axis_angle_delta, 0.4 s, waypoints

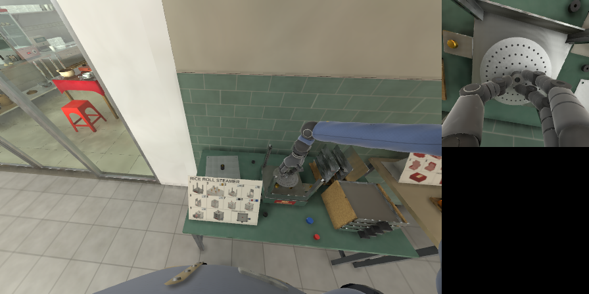R 728 -375 162, -1 0 -100, -17 99 0, 9, tips 0 -16 175, 15 20 178, -15 9 176. Base. Camera 139 -1 978, 70 7 -71, 10 -100 -1

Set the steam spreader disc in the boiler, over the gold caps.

position: 0.1 0.0 -1.3; rotation: 0.03 -0.99 -0.14 0.2; gripper: 0.0; thumb: 0.0 2.6 -1.4; index: 0.0 -3.0 -1.4; middle: 0.0 -1.1 -0.5
base: 0.0 0.0 0.0
